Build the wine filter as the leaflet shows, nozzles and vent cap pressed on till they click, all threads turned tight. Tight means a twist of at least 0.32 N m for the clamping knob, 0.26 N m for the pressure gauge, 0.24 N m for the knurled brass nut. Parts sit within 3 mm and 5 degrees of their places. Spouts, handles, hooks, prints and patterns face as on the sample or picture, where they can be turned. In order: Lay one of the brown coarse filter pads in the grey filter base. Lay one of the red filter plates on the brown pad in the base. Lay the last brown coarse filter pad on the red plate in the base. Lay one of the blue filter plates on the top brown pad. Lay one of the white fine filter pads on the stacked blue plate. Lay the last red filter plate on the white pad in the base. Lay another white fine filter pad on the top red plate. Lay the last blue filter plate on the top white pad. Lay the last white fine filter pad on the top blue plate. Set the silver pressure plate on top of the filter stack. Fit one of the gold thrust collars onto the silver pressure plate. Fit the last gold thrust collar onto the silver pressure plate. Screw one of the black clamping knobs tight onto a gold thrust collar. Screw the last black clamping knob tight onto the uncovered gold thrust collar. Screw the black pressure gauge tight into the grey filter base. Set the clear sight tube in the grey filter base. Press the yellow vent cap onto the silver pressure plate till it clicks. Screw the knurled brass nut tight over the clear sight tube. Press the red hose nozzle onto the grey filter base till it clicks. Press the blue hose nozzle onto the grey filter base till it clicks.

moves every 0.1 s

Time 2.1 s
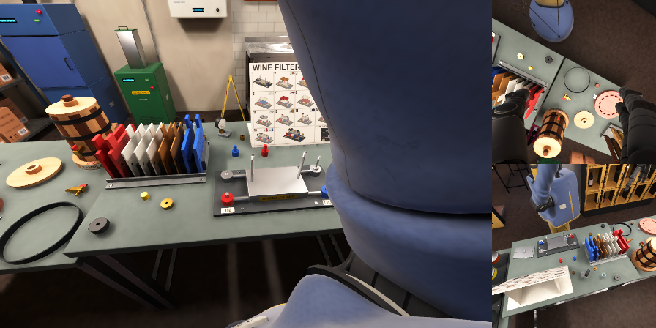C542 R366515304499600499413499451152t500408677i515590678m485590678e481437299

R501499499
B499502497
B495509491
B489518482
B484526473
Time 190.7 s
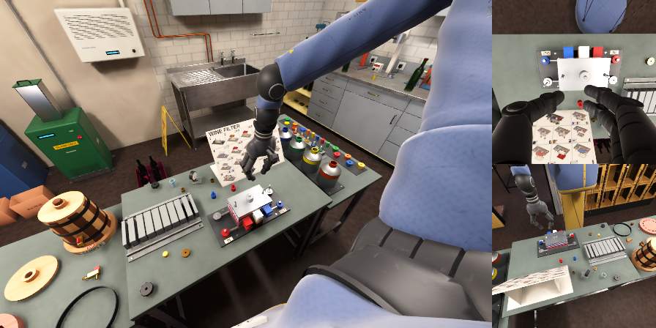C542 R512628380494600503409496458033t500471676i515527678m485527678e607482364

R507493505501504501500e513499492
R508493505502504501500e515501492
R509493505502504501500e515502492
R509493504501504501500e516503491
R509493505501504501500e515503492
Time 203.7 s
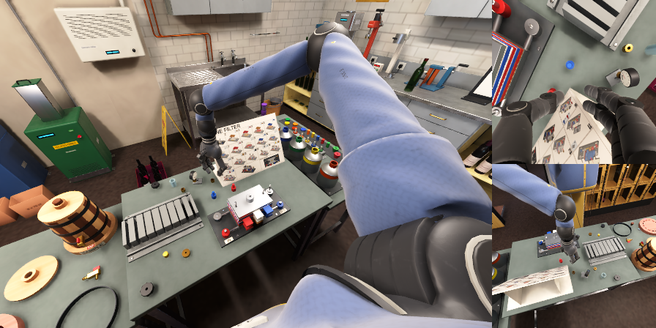C542 R460659413501600499418501557033t500471676i515527678m485527678e557524396

R480534529501511501500
R483532528502510501500
R485530525502510501500
R490526516501507501500
R495520507501504501500e491517502
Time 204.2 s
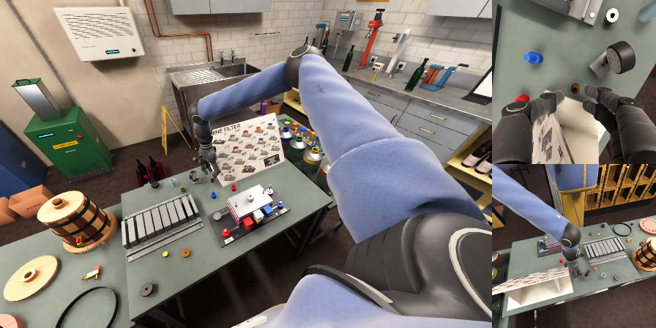C542 R453677425500600499428501570033t500471676i515527678m485527678e545537398

R498510502
R499502499
R500499498
hold
hold
hold
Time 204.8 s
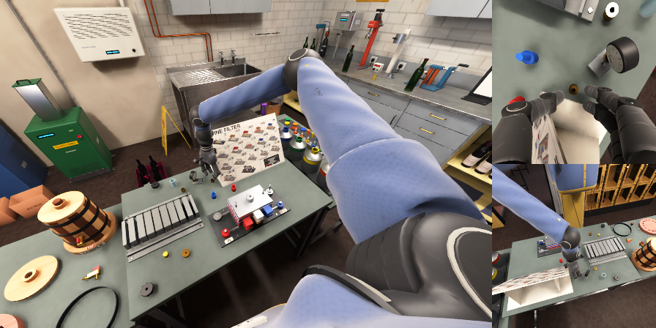C542 R452679426500600500429500570033t500471676i515527678m485527678e544539399

R501508497
R502518496
R502520497
R500516498
R500510497e493506500
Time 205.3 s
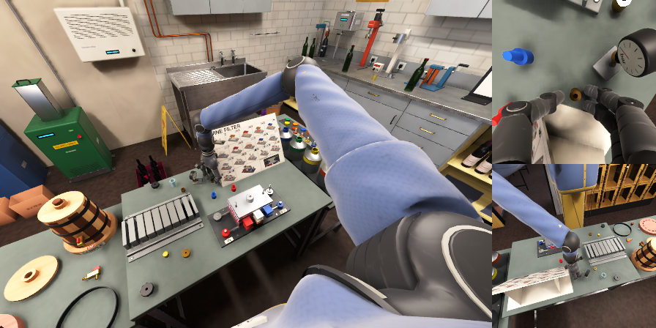C542 R453687425500600500429500570033t500471676i515527678m485527678e543545399

R500504498e496504500
Re497504500
hold
Rt500504500i500496500m500496500
Rt500505500i500495500m500495500
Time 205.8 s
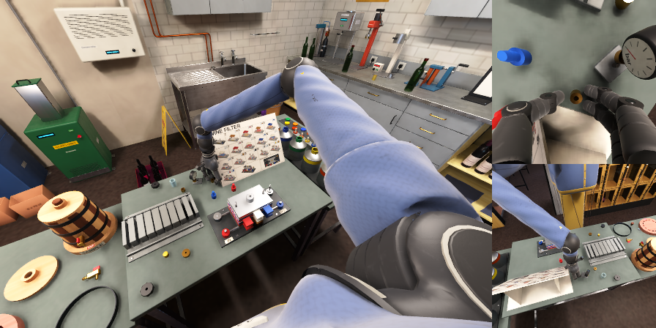C542 R453688425500600500429500570032t500472676i515527678m485527678e543545399

Ri500495500m500495500
Rt500505500i500495500m500495500
Rt500505500i500495500m500495500
Rt500505500i500495500m500495500
Rt500505500i500495500m500495500
